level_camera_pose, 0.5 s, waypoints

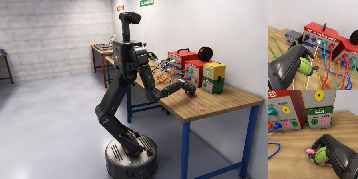R 454 643 1630, -5 74 67, 100 1 7, 13, tips 16 27 124, 15 67 125, 6 44 74, -10 40 66, -21 39 60. L 216 436 2109, 62 62 -47, -61 0 -79, 18, tips 15 -23 124, 15 -70 125, 6 -43 74, -10 -40 66, -22 -39 60. Base. Camera 1457, -2 34 94, 100 5 0
R613661658495574567600501507013t500500500i500500500m500500500r500500500l500500500 L554609777562562453439500421018t500500500i500500500m500500500r500500500l500500500 B500500500

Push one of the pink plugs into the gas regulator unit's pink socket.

R613661658495574567600501507006t499505500i500496500l500500499
